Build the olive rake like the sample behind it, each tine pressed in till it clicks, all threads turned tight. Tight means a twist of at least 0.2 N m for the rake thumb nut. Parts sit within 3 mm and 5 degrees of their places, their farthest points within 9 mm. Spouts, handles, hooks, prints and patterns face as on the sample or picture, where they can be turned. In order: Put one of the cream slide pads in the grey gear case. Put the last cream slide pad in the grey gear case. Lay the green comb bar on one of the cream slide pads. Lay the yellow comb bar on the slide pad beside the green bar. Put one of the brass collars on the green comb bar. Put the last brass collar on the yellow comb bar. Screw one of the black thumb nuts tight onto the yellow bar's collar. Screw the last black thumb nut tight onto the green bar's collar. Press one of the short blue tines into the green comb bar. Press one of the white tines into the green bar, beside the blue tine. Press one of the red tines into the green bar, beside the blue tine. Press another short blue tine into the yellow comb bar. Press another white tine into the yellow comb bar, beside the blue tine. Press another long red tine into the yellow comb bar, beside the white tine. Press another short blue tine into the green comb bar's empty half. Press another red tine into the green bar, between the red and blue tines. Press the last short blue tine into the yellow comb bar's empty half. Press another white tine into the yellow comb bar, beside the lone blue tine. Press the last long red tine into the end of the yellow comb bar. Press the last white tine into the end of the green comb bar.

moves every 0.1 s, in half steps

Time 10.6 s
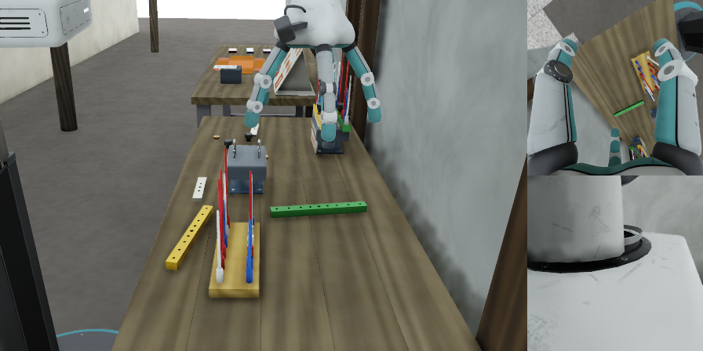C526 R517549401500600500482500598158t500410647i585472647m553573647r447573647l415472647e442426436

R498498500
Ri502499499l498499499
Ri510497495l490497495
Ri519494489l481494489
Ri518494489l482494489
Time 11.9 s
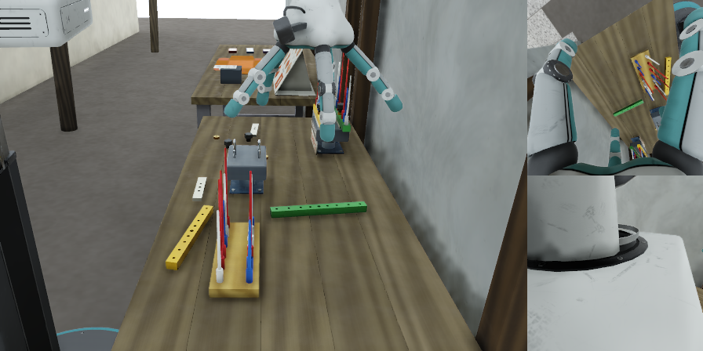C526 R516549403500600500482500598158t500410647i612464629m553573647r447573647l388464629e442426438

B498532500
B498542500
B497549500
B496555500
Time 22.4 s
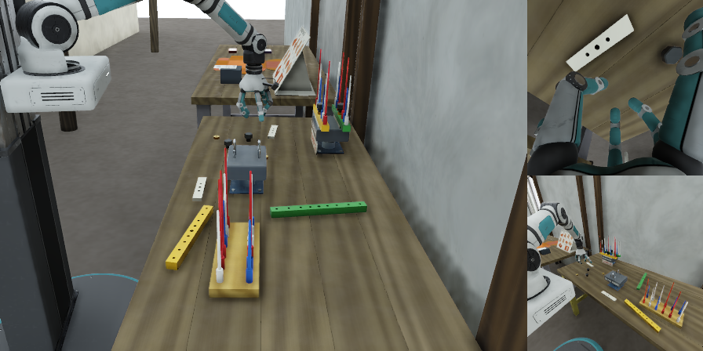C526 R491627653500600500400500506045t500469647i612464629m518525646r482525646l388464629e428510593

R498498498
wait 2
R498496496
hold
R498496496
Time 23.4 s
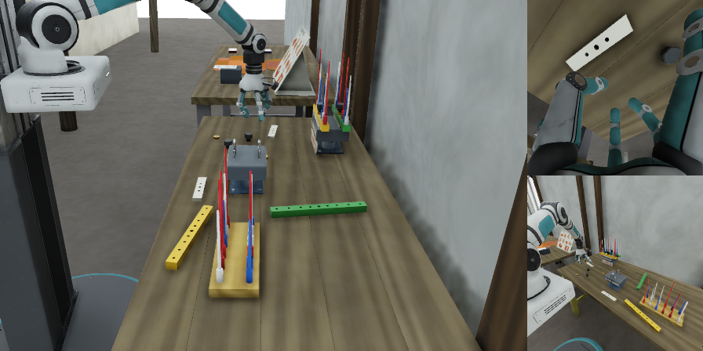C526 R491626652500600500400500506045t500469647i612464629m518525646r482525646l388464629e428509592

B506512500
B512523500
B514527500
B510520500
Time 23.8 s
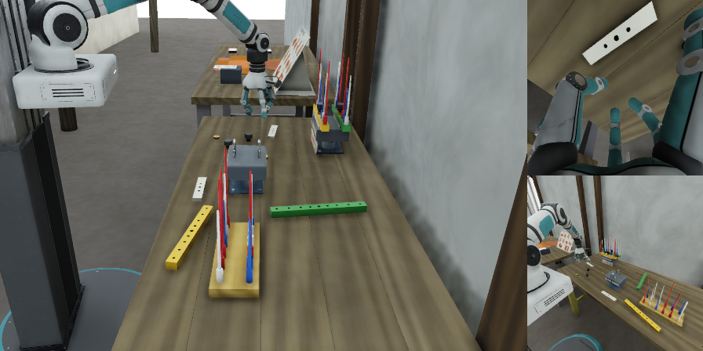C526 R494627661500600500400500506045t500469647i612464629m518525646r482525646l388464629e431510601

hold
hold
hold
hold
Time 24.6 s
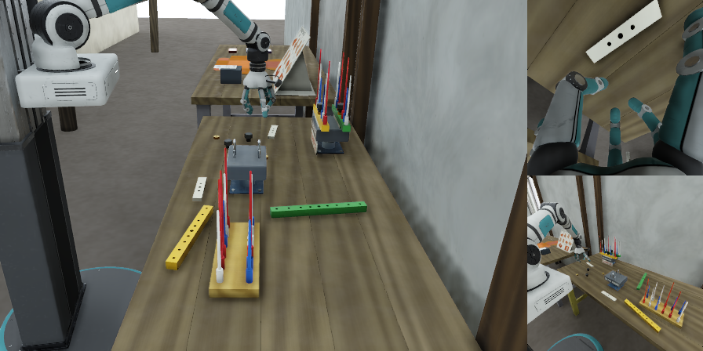C526 R494626663500600500400500506045t500469647i612464629m518525646r482525646l388464629e431509603

hold
hold
R498480498
R500462496
R507464489
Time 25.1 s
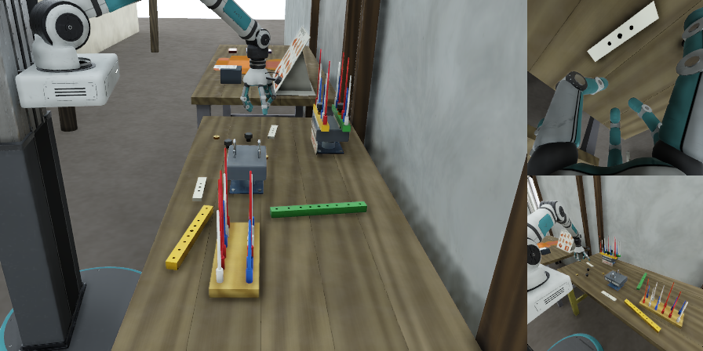C526 R494623663500600500400500506045t500469647i612464629m518525646r482525646l388464629e431507602

R518480478500502500500
R532508463500506500500
R543532450500506500500
R547552443500506500500
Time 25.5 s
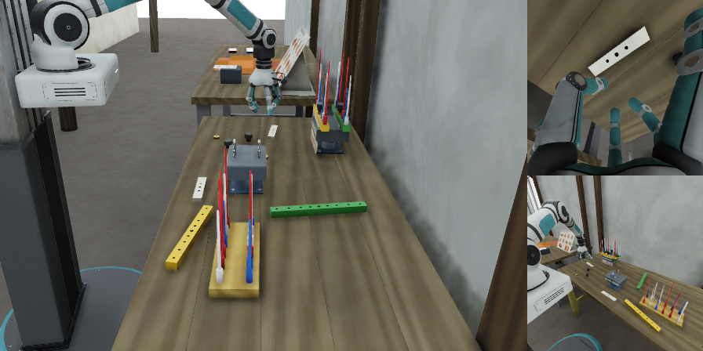C526 R501624655500600500400500509045t500469647i612464629m518525646r482525646l388464629e434508599

R543556450500508500500
R527550467
R511540485
R501520494
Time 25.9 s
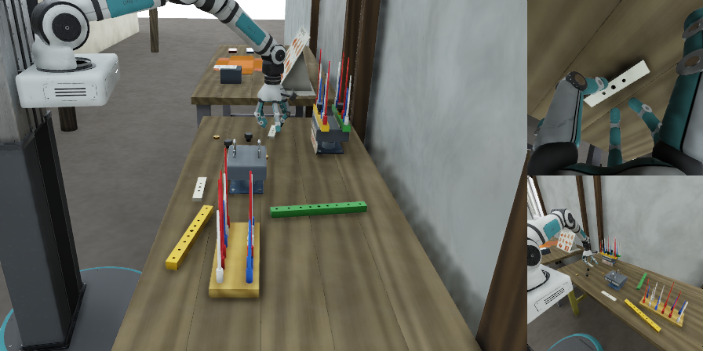C526 R508636648499600500401499512045t500469647i612464629m518525646r482525646l388464629e439517597

hold
hold
R498498498
hold
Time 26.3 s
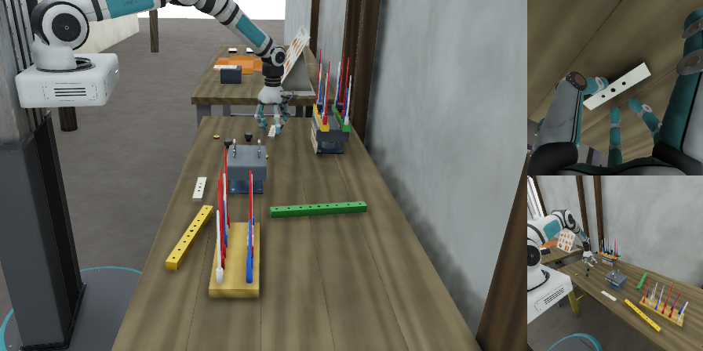C526 R508636648500600500401500512045t500469647i612464629m518525646r482525646l388464629e439517597

hold
hold
R498498500
hold
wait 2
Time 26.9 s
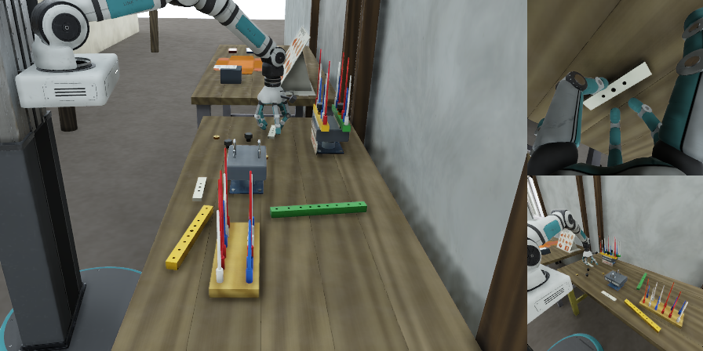C526 R508637648500600500401500512045t500469647i612464629m518525646r482525646l388464629e439518597

R500506498t500503500m499498500r501498500
R502514496t500505500m498497500r502497500
R504518496t500505500
R504516498t500505500m498497500r502497500
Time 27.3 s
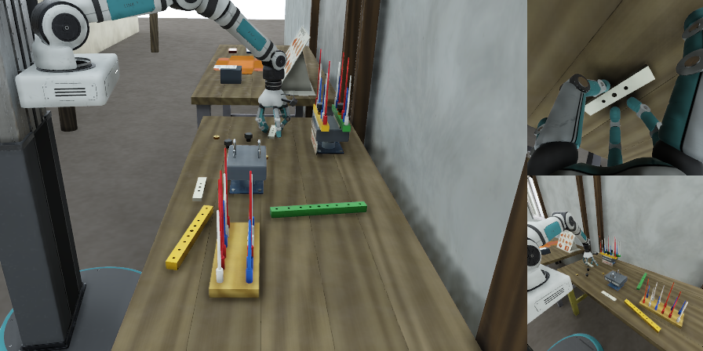C526 R508640648500600500401500512038t500474647i612464629m516522646r484522646l388464629e440520597

R500512496t500505500m498497500r502497500
Rt500504500m498497500r502497500
Rt500504500m498497500r502497500
R496502498t500505500m498497500r502497500
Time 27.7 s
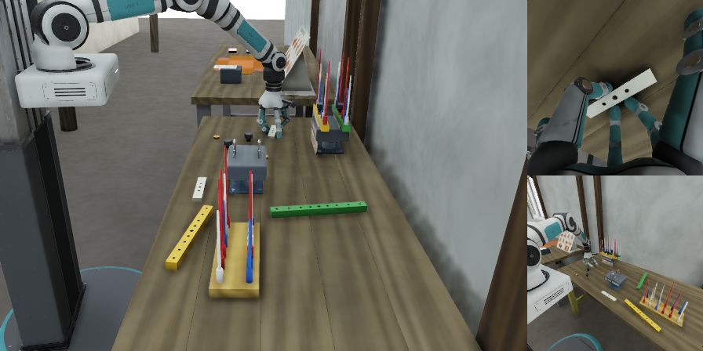C526 R509641648500600500401500512030t500479646i612464629m514520646r486519646l388464629e440521597

Rm498497500r502497500
Rt500499500m497497500r503497500
Rt500502499m499499499r501499499
R498500498t500506497i499500502m498497498r502497498l501500502
R498492498t500508497i496501504m498497498r502497498l504501504
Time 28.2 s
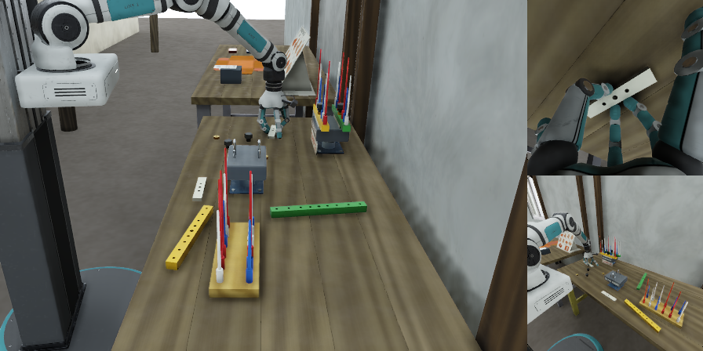C526 R509641648500600500401500512026t500481646i613464629m513518646r487518646l387464629e440521597

R496476496t500507497i494502505r503496498l506502505
R497458494500502500500i494502505m498496498l506502505
R498456482500514500500i494502505r502495498l506502505
R497462470500528500500i494502505l506502505
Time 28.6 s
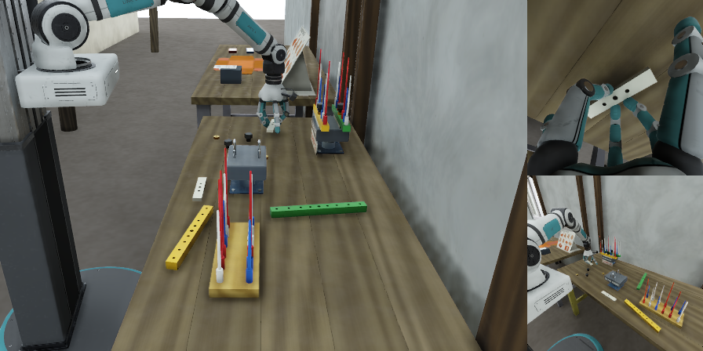C526 R508633646500600500402500520025t500482646i605466636m513518646r488518646l395466636e439515596

R494468460500536500500i494502504l506502504
R494472454500538500500i494502504l506502504
R493478450500536500500i493502504m498495498l507502504
R495480450500536500500i493502504l507502504
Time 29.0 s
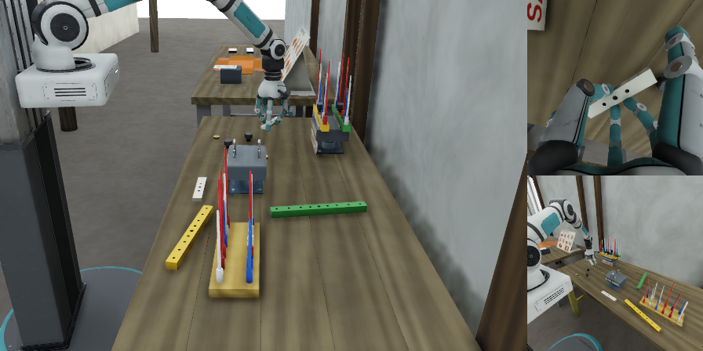C526 R508628636500600500411500546025t500482646i597469641m513518646r487518646l403469641e439506591

R493480450500536500500i493502504l507502504
R493480450500536500500i494502503l506502503
R493482450500538500500
R495482450500538500500
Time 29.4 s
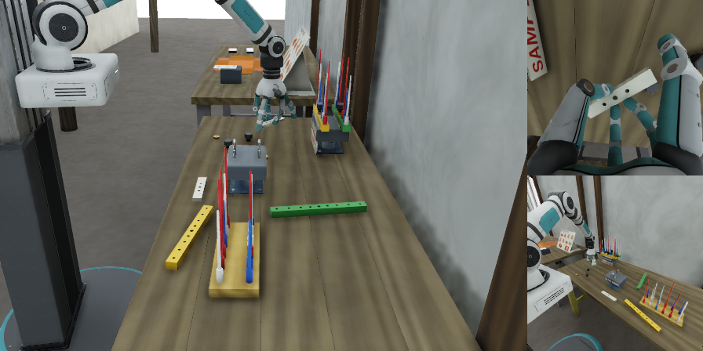C526 R506624626500600500428500569025t500482646i591471644m513518646r487518646l409471644e438498586

R495482450500536502500
R493482450498536502500
R493484450498536500500
R495484450500536500500
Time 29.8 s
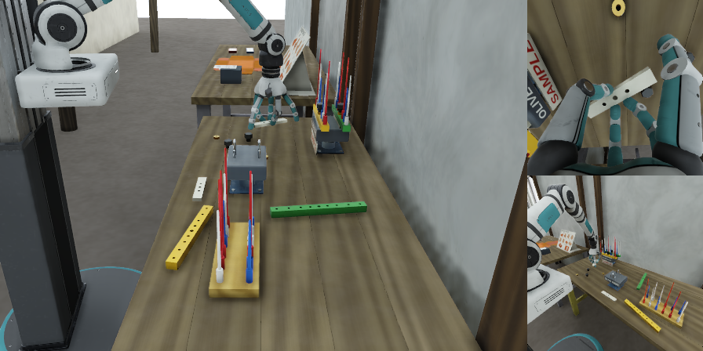C526 R506621615500600500450500587025t500482646i590471644m513518646r487518646l410471644e437492580

R495482450500536500500
R493484448500536500500
R493484448500536500500
R495484448500536500500
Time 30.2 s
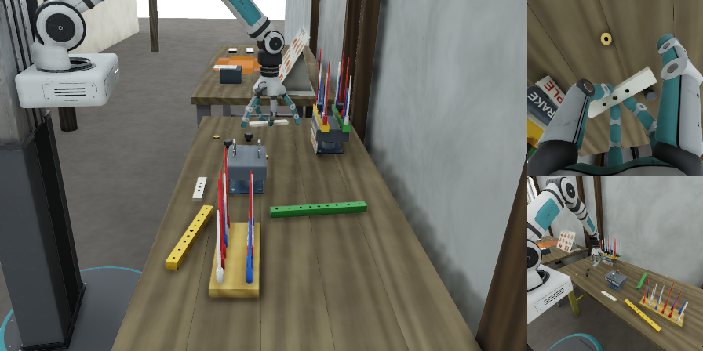C526 R505618604500600500476500597025t500482646i590471644m513518646r487518646l410471644e436486575

R495484450500536500500
R495484450498538500500
R493486450498538500500
R493486450500536500500
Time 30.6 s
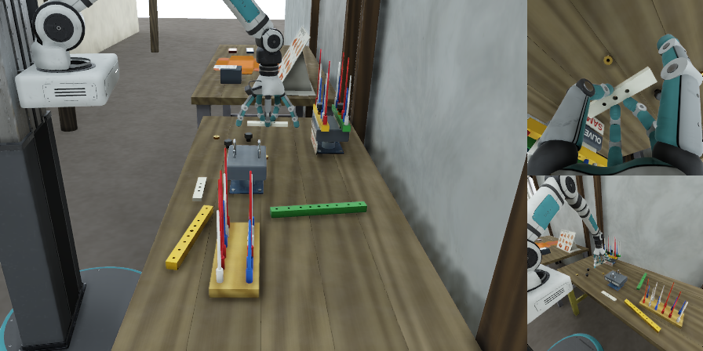C526 R504615593500600500505500600025t500482646i590471644m513518646r487518646l410471644e434482569

R495484448500536500500
R495484448500536500500
R493484450500536500500
R493484450500536500500
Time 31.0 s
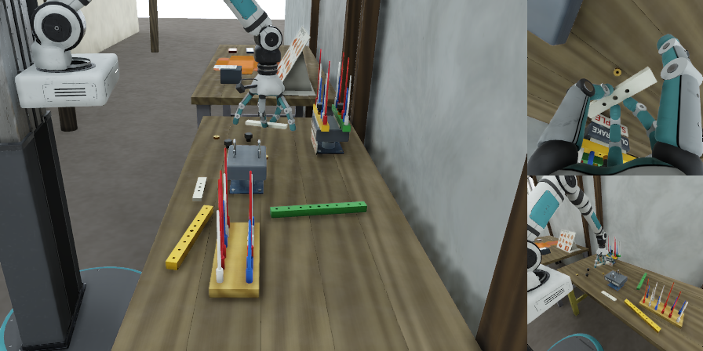C526 R503612583500600500532500595025t500482646i590471644m513518646r487518646l410471644e433478564

R495486448500536500500i499500501m499495498r501495498l501500501
R495486448500536500500
R493484450500538500500
R493484450498538500500
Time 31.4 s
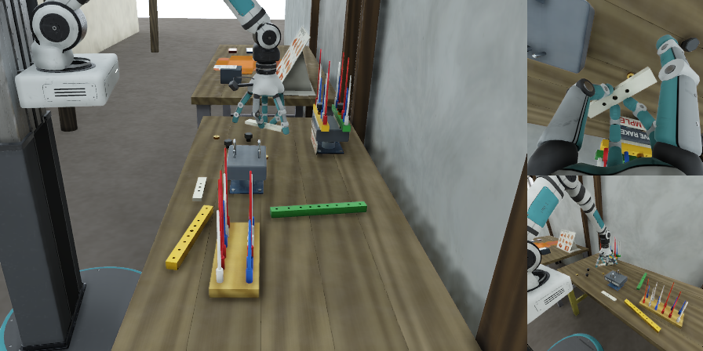C526 R502610573500600500555500584025t500482646i590471645m513518646r487518646l410471645e431475558

R493486450498536500500
R493486448500536500500
R495486448500536500500
R495486448500536500500
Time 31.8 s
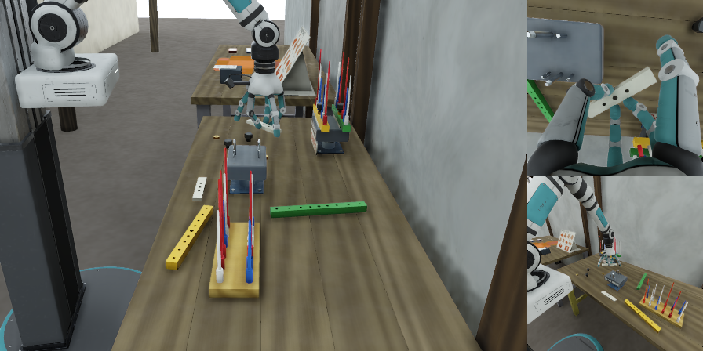C526 R501607562500600500576500565025t500482646i589471645m513518646r487518646l411471645e429472553

R493486450500536500500
R493486450500538500500
R495486450500536500500
R495488448500536500500
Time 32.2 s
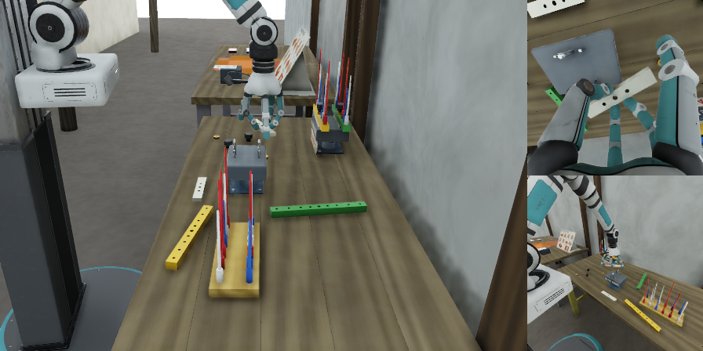C526 R500604550500600500592500538025t500482646i589471645m513518646r487518646l411471645e427470548

R493488448500536500500
R493488450500536500500
R495488450498538500500
R495492452498536500500
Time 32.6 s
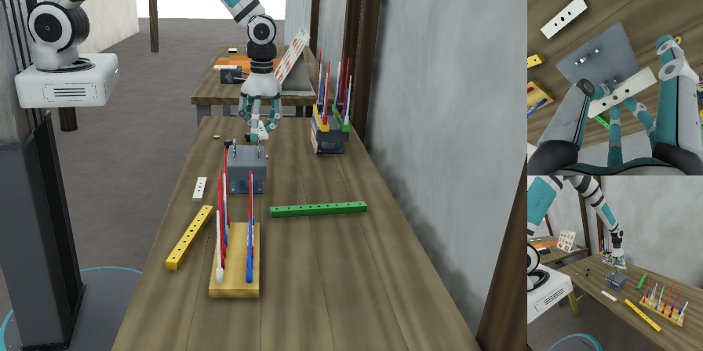C526 R499602539500600500599500510025t500482646i589471645m513518646r487518646l411471645e425469543

R494506464500524500500
R496518480500514500500
R497514492
hold
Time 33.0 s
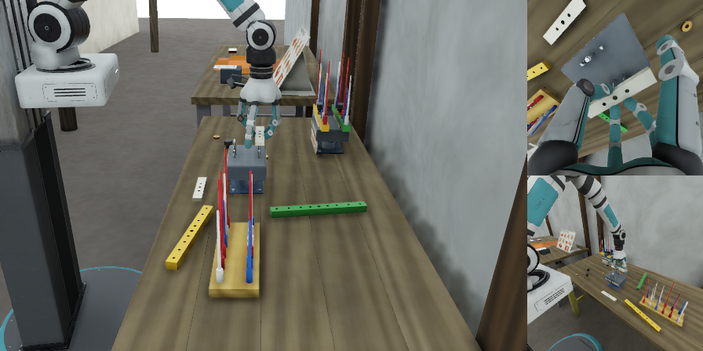C526 R498604535500600500600500501025t500482646i589471645m513518646r487518646l411471645e426470541

hold
hold
R498502498
R498506498
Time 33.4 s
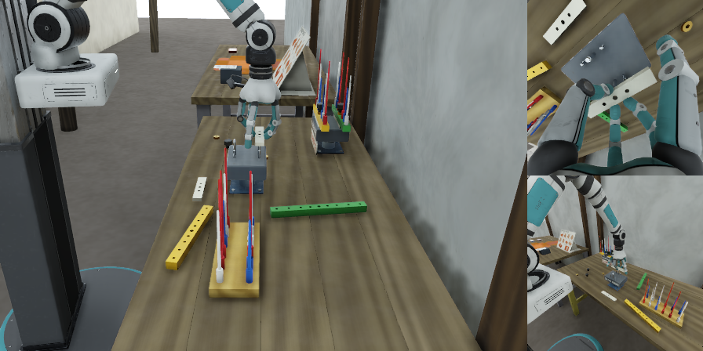C526 R498605535500600500600500501025t500482646i589471645m513518646r487518646l411471645e426470541

R496508498
R496510498
R498510498
R498510500
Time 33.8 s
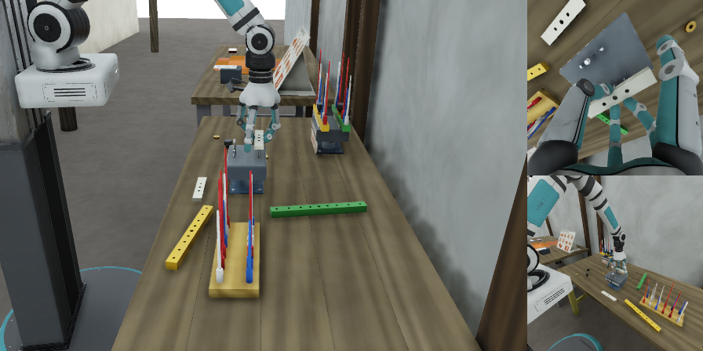C526 R498607535500600500600500501025t500482646i589471645m513518646r487518646l411471645e427471541

hold
hold
hold
R500510498
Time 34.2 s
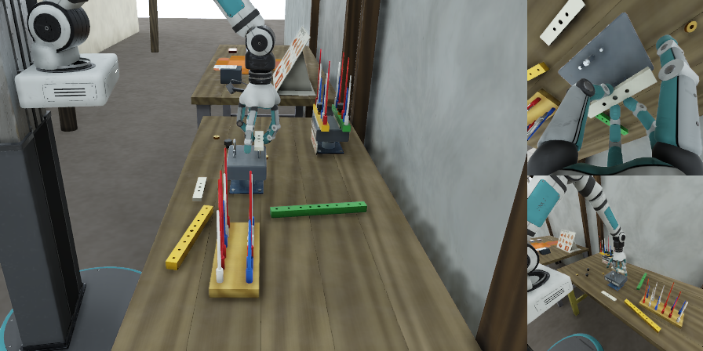C526 R498608535500600499600500501025t500482646i589471645m513518646r487518646l411471645e428471541

R500522498
R498528498
R498528500
R498528500
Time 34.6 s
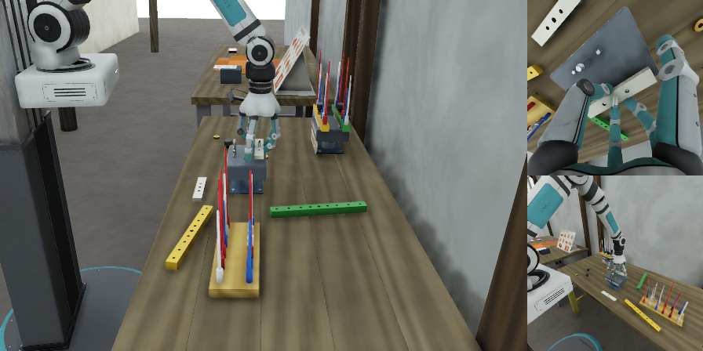C526 R498615535500600500600500501025t500482646i589471645m513518646r487518646l411471645e431474541

R498526498
R498514498
hold
hold
Rt500503499m499498499r500497499
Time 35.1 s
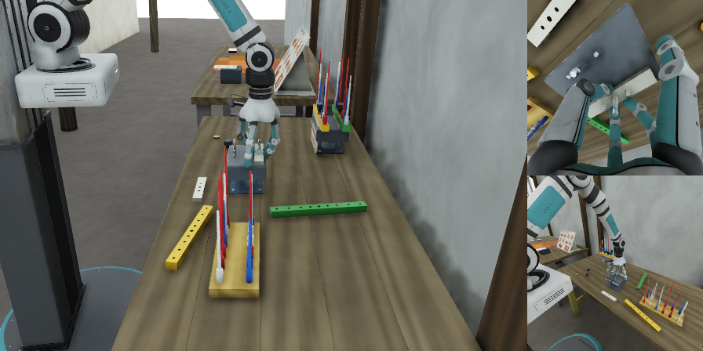C526 R498617535500600500600500501025t500482646i589471645m513518646r487518646l411471645e433476541

Rt500499500m500499500r500499500
Rm501500500r500501500
Rm501501500r499501500
Rt500499500
